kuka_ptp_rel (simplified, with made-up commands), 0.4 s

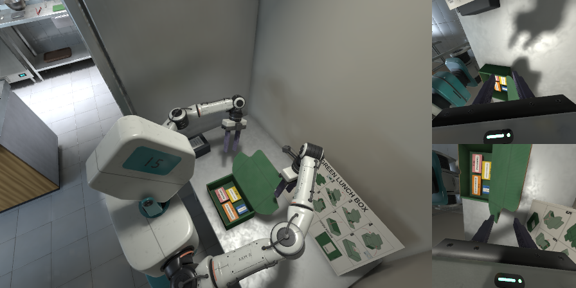R joints 109 20 -102 55 116 -105 -45, 538 -171 226, -20 3 -98, 97 -16 -20, 56. L joints 96 25 -93 47 121 -108 -65, 519 181 172, -40 -30 -86, 91 -11 -39, 50. Torso joints 400. Base. Camera 106 -349 1066, 32 53 -78, 82 -57 -4

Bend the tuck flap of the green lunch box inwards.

R: PTP_REL {A1 -0.03, A2 -6.62, A3 -1.05, A4 -4.00, A5 1.07, A6 2.28, A7 2.00}
R: GRIP(41.5)
L: PTP_REL {A1 -0.06, A2 0.05, A3 -0.01, A4 0.10, A5 -0.02, A6 0.11, A7 0.00}
SET_torso({t1 1.1})
